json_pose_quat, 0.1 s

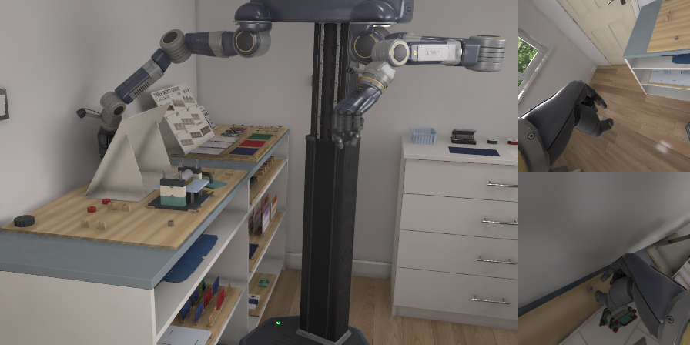R 312 -718 84, 12 -1 -99, -53 -84 -6, 12, tips 15 28 124, 15 66 125, 6 43 75, -10 40 66, -22 39 59. L 387 299 295, 0 1 -100, -94 34 0, 12, tips 15 -28 124, 15 -66 125, 6 -44 74, -10 -40 66, -22 -39 59. Base. Camera 1521 850 569, -78 -56 -27, -58 81 1
{"right": {"position": [0.312, -0.718, 0.084], "rotation": [0.014, -0.958, 0.279, -0.057], "gripper": 0.012, "thumb": [0.015, 0.028, 0.124], "index": [0.015, 0.066, 0.125], "middle": [0.006, 0.043, 0.075], "ring": [-0.010, 0.040, 0.066], "little": [-0.022, 0.039, 0.059]}, "left": {"position": [0.387, 0.299, 0.295], "rotation": [0.000, -0.575, 0.818, 0.003], "gripper": 0.012, "thumb": [0.015, -0.028, 0.124], "index": [0.015, -0.066, 0.125], "middle": [0.006, -0.044, 0.074], "ring": [-0.010, -0.040, 0.066], "little": [-0.022, -0.039, 0.059]}, "base": [0.000, 0.000, 0.000]}

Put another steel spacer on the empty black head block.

{"right": {"position": [0.314, -0.721, 0.054], "rotation": [0.008, -0.959, 0.279, -0.056], "middle": [0.006, 0.043, 0.074], "little": [-0.021, 0.039, 0.059]}, "left": {"position": [0.387, 0.298, 0.295], "ring": [-0.010, -0.041, 0.065], "little": [-0.021, -0.039, 0.059]}}
